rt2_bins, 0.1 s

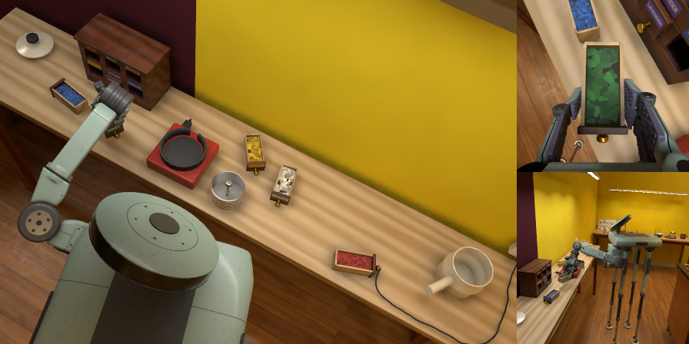R 639 329 106, 32 33 -89, 72 -70 0, 53. Base. Camera -195 -147 1377, 51 -1 -86, 18 -98 12

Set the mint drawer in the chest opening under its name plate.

0 135 135 135 127 129 105 161 128 128 128
